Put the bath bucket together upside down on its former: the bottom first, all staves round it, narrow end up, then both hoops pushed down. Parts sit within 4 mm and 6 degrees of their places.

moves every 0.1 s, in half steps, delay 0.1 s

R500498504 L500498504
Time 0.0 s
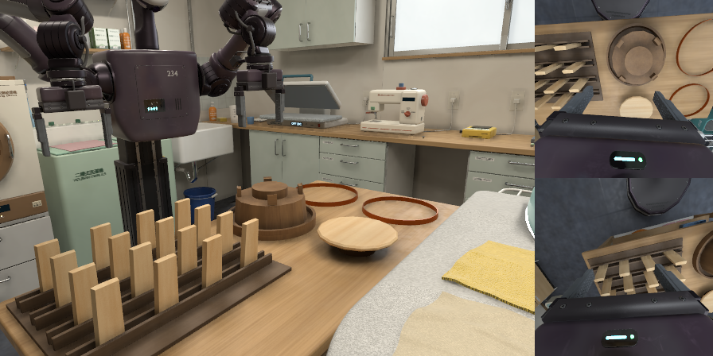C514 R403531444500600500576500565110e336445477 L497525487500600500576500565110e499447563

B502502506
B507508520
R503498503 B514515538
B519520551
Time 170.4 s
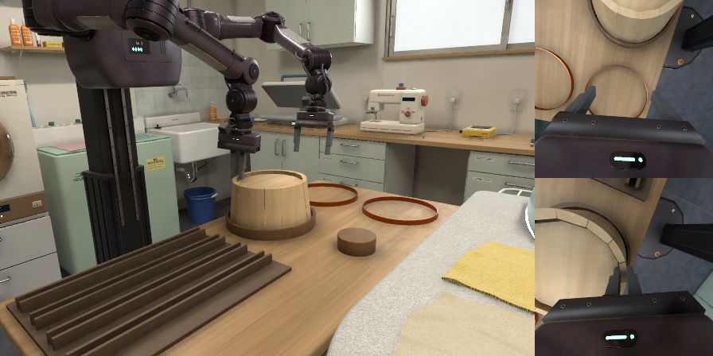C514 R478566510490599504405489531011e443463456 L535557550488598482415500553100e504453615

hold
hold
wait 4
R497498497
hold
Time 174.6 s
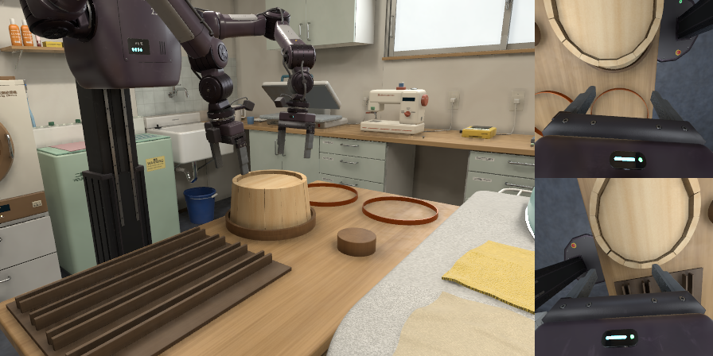C514 R476556494511599511569500427100e434434445 L520556535489599489431500573100e509451606

B502525495
B503533494
B504540492
B504545491
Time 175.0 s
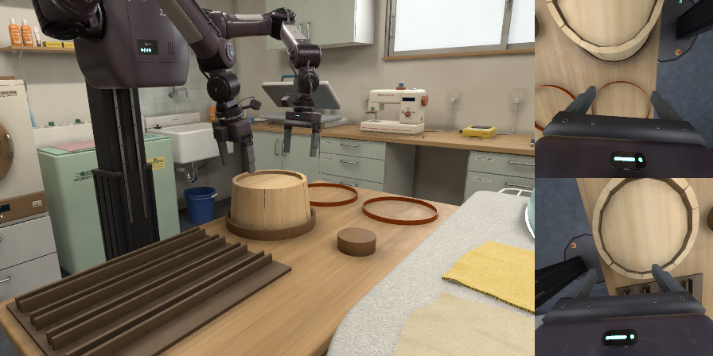C514 R482556500512599511568500426100e440434453 L526556541489599489432500574100e516451612

B504549490
B505552490
B505554490
B505555489
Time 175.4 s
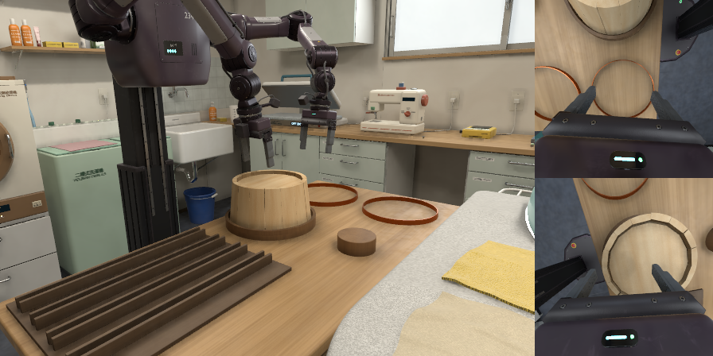C514 R495556515512599510565500424100e451434468 L540556554488599489434500576100e532451625

B505553489
B505551490
B505547491
B504542492
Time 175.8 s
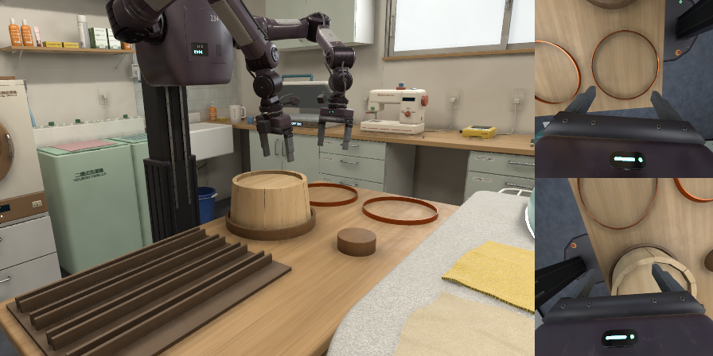C514 R510556530512599510563500422100e464434484 L556556568488599490437500578100e550451638

B503535493
B503528494
B502520496
B501512498
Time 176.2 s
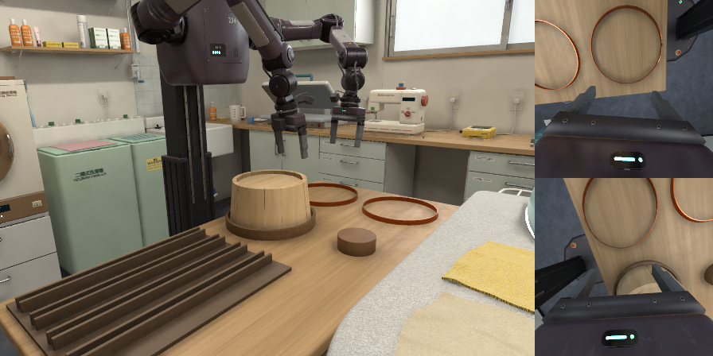C514 R519556539512599510561500421100e473434495 L567556575487599490439500579100e563451647

hold
hold
R497518499e507528497 L496516500 B500500500
R501540504e512552493 L501540504
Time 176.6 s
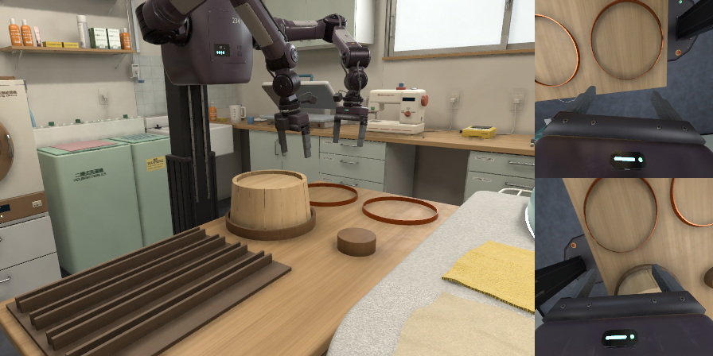C514 R522556541512599510561500421100e475434496 L569556577488599490439500579100e566451648

R505564507e513576491 L505566507
R507580508e508600486 L507580506
R502586506 L502586506
R499580503e489604489 L500580504
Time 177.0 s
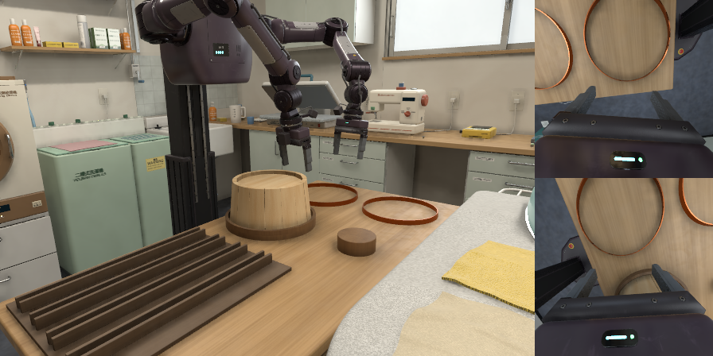C514 R523570542512599510561501421100e477450494 L571569578487599490439500579100e567456644

R497562503e483598489 L499560503
R496542500e491554499 L498538501
R498518501 L496518501
L497506503
